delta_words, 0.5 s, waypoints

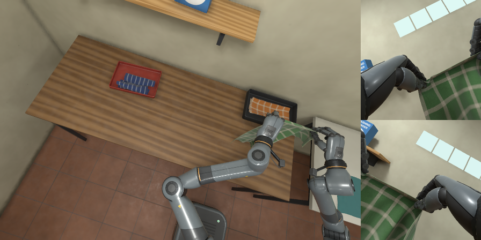R 659 669 210, 0 65 76, 18 -75 64, 0, tips 20 37 125, 24 53 126, 6 49 125, -13 40 63. L 478 669 259, 46 64 61, -19 74 -64, 0, tips 17 -39 125, 24 -52 125, 6 -51 125, -14 -42 56. Base. Camera 1146, 11 94 33, 99 -11 0

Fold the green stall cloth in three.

R right 24 near 6 cw 1 tipright 1t497509498i500492497m500497499r500500500 L left 5 away 3 tipaway 1 ccw 1 tipright 1t501486495i499509497m500505497r500501500 B500500500
